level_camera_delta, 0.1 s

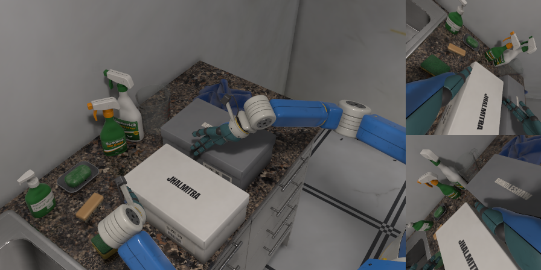R -22 877 852, -77 35 -53, -15 71 69, 28, tips 55 104 74, 26 141 101, 5 152 104. L -115 873 714, 65 21 73, 60 -74 -32, 27, tips 56 -104 74, 26 -140 102, 4 -153 102. Base. Camera 1972, 0 69 73, 100 0 0

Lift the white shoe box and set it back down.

R517503520500500500501t500500500i501503497m499501499 L500502500500500500501t500500500i501497496m500500500 B500500500
